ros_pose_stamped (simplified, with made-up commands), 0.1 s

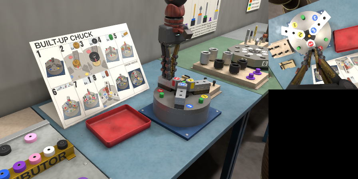R 518 241 151, 0 0 -100, 5 100 0, 12. Camera -93 780 507, 75 -47 -47, -53 -85 1
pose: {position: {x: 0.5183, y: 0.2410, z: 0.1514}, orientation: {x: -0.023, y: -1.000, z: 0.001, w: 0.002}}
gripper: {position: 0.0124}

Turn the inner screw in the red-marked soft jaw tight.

pose: {position: {x: 0.5173, y: 0.2379, z: 0.1525}, orientation: {x: -0.286, y: -0.958, z: -0.002, w: -0.001}}
gripper: {position: 0.0166}
